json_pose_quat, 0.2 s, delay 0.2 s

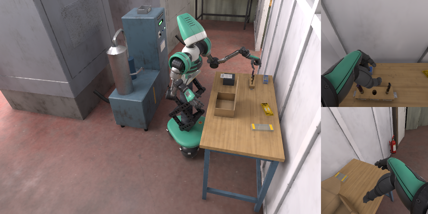R 363 -437 257, 65 45 -61, 58 -82 3, 96, tips 15 -12 123, 21 106 124, 4 106 125, -13 107 122, -28 104 102. L 551 353 192, 42 -39 -82, -79 -61 -12, 23, tips 15 -20 125, 16 -71 126, 6 -44 74, -10 -41 66, -22 -39 59. Base. Camera 958 -1647 1302, -50 60 -63, 81 58 -9
{"right": {"position": [0.363, -0.437, 0.257], "rotation": [0.123, -0.853, -0.278, -0.424], "gripper": 0.096, "thumb": [0.015, -0.012, 0.123], "index": [0.021, 0.106, 0.124], "middle": [0.004, 0.106, 0.125], "ring": [-0.013, 0.107, 0.122], "little": [-0.028, 0.104, 0.102]}, "left": {"position": [0.551, 0.353, 0.192], "rotation": [0.081, 0.847, -0.436, 0.292], "gripper": 0.023, "thumb": [0.015, -0.020, 0.125], "index": [0.016, -0.071, 0.126], "middle": [0.006, -0.044, 0.074], "ring": [-0.010, -0.041, 0.066], "little": [-0.022, -0.039, 0.059]}, "base": [0.000, 0.000, 0.000]}

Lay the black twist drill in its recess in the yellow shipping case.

{"left": {"position": [0.511, 0.324, 0.204], "rotation": [0.104, 0.851, -0.326, 0.398], "gripper": 0.011, "thumb": [0.016, -0.031, 0.123], "index": [0.016, -0.062, 0.124], "middle": [0.006, -0.044, 0.073], "little": [-0.021, -0.039, 0.059]}}
